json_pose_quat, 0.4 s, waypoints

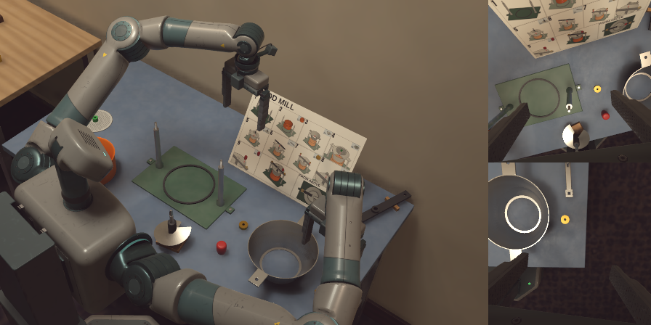R 445 -469 294, 0 0 -100, 0 -100 0, 128. L 610 -10 367, 0 0 -100, 0 -100 0, 128. Base. Camera -330 -862 1498, 51 46 -73, 70 -72 4
{"right": {"position": [0.445, -0.469, 0.294], "rotation": [0.002, -1.000, 0.000, 0.001], "gripper": 0.128}, "left": {"position": [0.610, -0.010, 0.367], "rotation": [0.001, -1.000, 0.000, 0.001], "gripper": 0.128}, "base": [0.000, 0.000, 0.000]}

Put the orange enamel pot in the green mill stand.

{"right": {"position": [0.445, -0.468, 0.295], "rotation": [0.000, -1.000, 0.000, 0.000]}, "left": {"position": [0.568, 0.107, 0.310], "rotation": [0.016, -0.984, -0.178, 0.003]}}
